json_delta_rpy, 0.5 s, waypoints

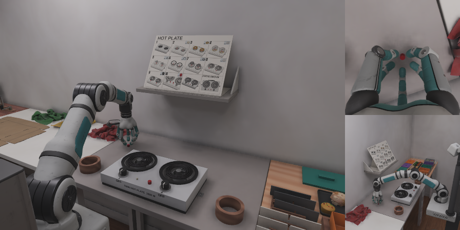R 717 225 35, 0 0 -100, 100 -1 0, 39, tips 0 -28 146, 26 -9 146, 16 22 146, -16 22 146, -26 -9 146. Base. Camera -232 -540 609, 84 43 -33, 45 -89 -1

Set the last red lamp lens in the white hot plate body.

{"arm": {"position": {"x": -0.1, "y": -0.1, "z": -21.4}, "grip": 0.17, "thumb": {"thumb_x": 0.0, "thumb_y": 6.6, "thumb_z": 0.0}, "index": {"index_x": -6.1, "index_y": 1.7, "index_z": 0.1}, "middle": {"middle_x": -4.0, "middle_y": -5.2, "middle_z": 0.1}, "ring": {"ring_x": 4.1, "ring_y": -4.7, "ring_z": 0.1}, "little": {"little_x": 7.5, "little_y": 2.6, "little_z": 0.1}}}
